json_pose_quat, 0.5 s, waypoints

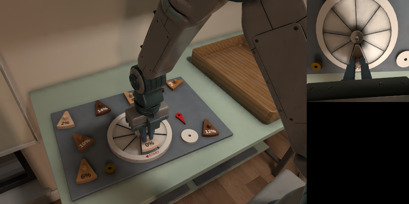R 481 69 70, 0 0 -100, -13 -99 0, 12. Base. Camera 110 333 639, 58 -44 -69, -59 -81 3
{"arm": {"position": [0.481, 0.069, 0.070], "rotation": [0.000, -0.998, 0.066, -0.002], "gripper": 0.012}, "base": [0.000, 0.000, 0.000]}

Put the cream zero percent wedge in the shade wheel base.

{"arm": {"position": [0.481, 0.069, 0.060], "gripper": 0.000}}
